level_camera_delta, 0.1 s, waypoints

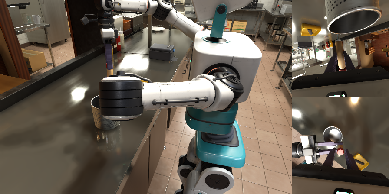R -162 332 824, -1 100 0, -27 0 96, 38. L -162 404 822, -40 23 89, -91 -1 -41, 26. Base. Camera 620, 1 52 85, 100 -2 0

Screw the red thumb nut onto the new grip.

R499501500501398499500 L500508500499500499474 B500500500
